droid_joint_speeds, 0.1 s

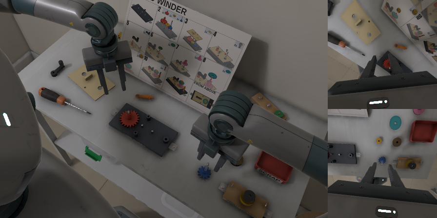R joints 75 41 -82 137 -99 97 -80, 412 -162 102, 0 0 -100, -9 -100 0, 44. L joints 81 50 -88 128 -95 88 -52, 464 209 101, -3 -5 -100, 76 -65 1, 44. Torso joints 675. Base. Camera 79 -204 850, 46 27 -85, 54 -84 3

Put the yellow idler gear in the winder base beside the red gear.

[0.01, 0.00, 0.01, 0.00, 0.02, 0.01, 0.00, 0.66, -0.09, 0.67, 0.03, -0.32, 0.13, -0.55, 0.74, 0.65, -0.007, 0.000, 0.000, 0.00]
